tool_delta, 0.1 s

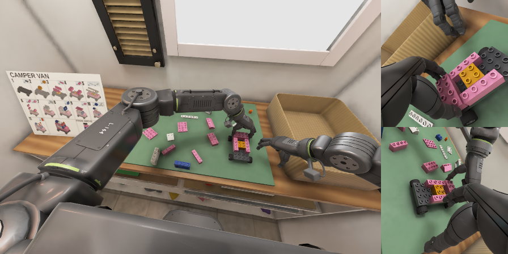R 290 432 209, 0 100 1, -53 0 85, 74, tips 12 -4 104, 20 83 105, 5 83 105, -9 34 56, -18 33 50. L 227 472 332, -1 100 -1, -99 -1 15, 57, tips 13 -6 105, 20 -76 106, 5 -76 105, -8 -36 47, -18 -36 42. Base. Head 8 51. Camera 539, 0 78 62, 100 0 0

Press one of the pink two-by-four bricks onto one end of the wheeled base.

R500500500500500500499t500500500i500500500m500501500r500500499l501500499 L499500502500500500485t504453485i498525497m499525494r500501501l500500500 B500500500 E499500
